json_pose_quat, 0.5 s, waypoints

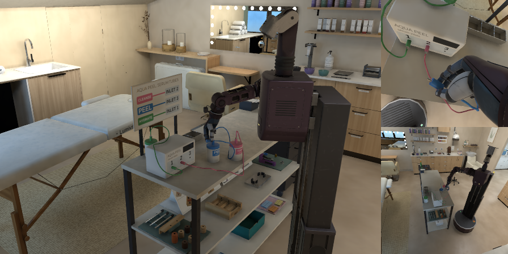R 322 -365 1053, -14 48 -87, 56 -68 -47, 8, tips 12 28 105, 20 50 106, 5 48 105, -8 35 47, -18 35 43. Base. Camera 219 1200 1713, 12 -93 -35, -99 -12 0
{"arm": {"position": [0.322, -0.365, 1.053], "rotation": [0.259, -0.917, -0.302, -0.007], "gripper": 0.008, "thumb": [0.012, 0.028, 0.105], "index": [0.020, 0.050, 0.106], "middle": [0.005, 0.048, 0.105], "ring": [-0.008, 0.035, 0.047], "little": [-0.018, 0.035, 0.043]}, "base": [0.000, 0.000, 0.000]}

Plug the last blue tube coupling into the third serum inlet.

{"arm": {"position": [0.322, -0.372, 1.004], "rotation": [0.263, -0.964, -0.012, -0.046], "gripper": 0.000, "thumb": [0.014, 0.050, 0.096], "index": [0.019, 0.039, 0.102], "middle": [0.005, 0.039, 0.101], "little": [-0.018, 0.035, 0.042]}}
